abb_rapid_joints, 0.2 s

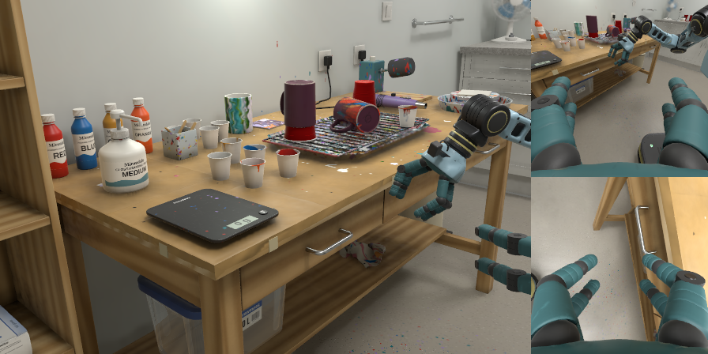R joints -35 50 39 140 54 -76 69, 410 -381 133, 61 1 -79, 52 -76 39, 52, tips 19 -34 131, 19 35 131, -19 35 131, -19 -35 131. L joints 23 28 -4 111 -69 87 -138, 421 92 272, -7 -98 -17, -100 7 3, 112, tips 19 66 131, 19 -66 131, -19 -66 131, -19 66 131. Torso joints 530. Camera 735 558 525, -3 -94 -33, -100 4 -3
T_ROB_R: MoveAbsJ [-34.6,50.5,39.4,139.7,54.3,-76.4,69.2], vmax, fine, tool0;
T_ROB_R: g_MoveTo 52.1;
T_ROB_R: Set_thumb [18.6,-33.6,131.3];
T_ROB_R: Set_index [18.6,34.7,131.5];
T_ROB_R: Set_middle [-18.6,34.7,131.5];
T_ROB_R: Set_ring [-18.6,-34.7,131.5];
T_ROB_L: MoveAbsJ [22.9,28.4,-3.7,111.0,-68.9,86.6,-137.8], vmax, fine, tool0;
T_ROB_L: g_MoveTo 111.7;
T_ROB_L: Set_thumb [18.6,66.1,131.0];
T_ROB_L: Set_index [18.6,-66.2,131.0];
T_ROB_L: Set_middle [-18.6,-66.2,131.0];
T_ROB_L: Set_ring [-18.6,66.2,131.0];
Set_torso [530.4];

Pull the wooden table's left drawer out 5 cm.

T_ROB_R: MoveAbsJ [-27.9,59.5,17.4,137.8,31.8,-71.2,81.7], vmax, fine, tool0;
T_ROB_R: g_MoveTo 40.9;
T_ROB_R: Set_thumb [18.6,-26.6,129.8];
T_ROB_R: Set_index [18.6,24.7,129.5];
T_ROB_R: Set_middle [-18.6,24.7,129.5];
T_ROB_R: Set_ring [-18.6,-24.6,129.5];
T_ROB_L: MoveAbsJ [22.9,28.4,-3.7,110.9,-68.9,86.6,-137.8], vmax, fine, tool0;
